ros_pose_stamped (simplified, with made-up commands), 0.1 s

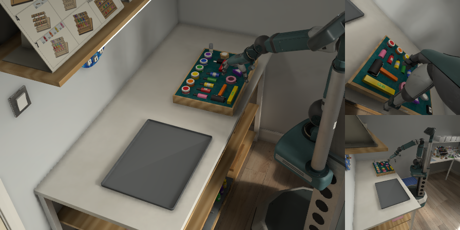R 466 89 167, 5 -7 -100, 95 30 3, 96, tips 15 -9 124, 22 104 124, 4 103 126. Base. Camera -615 1258 1338, 60 -45 -66, -63 -77 -6
pose: {position: {x: 0.4656, y: 0.0894, z: 0.1671}, orientation: {x: 0.593, y: 0.804, z: -0.013, w: 0.044}}
gripper: {position: 0.0960}
thumb: {thumb_x: 0.0151, thumb_y: -0.0091, thumb_z: 0.1236}
index: {index_x: 0.0216, index_y: 0.1042, index_z: 0.1242}
middle: {middle_x: 0.0040, middle_y: 0.1031, middle_z: 0.1256}
base: {forward: 0.0000, left: 0.0000, turn_left: 0.000}

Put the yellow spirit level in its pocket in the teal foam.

pose: {position: {x: 0.4618, y: 0.0881, z: 0.1887}, orientation: {x: 0.629, y: 0.777, z: -0.004, w: 0.010}}
thumb: {thumb_x: 0.0152, thumb_y: -0.0119, thumb_z: 0.1230}
index: {index_x: 0.0215, index_y: 0.1056, index_z: 0.1238}
middle: {middle_x: 0.0040, middle_y: 0.1063, middle_z: 0.1250}
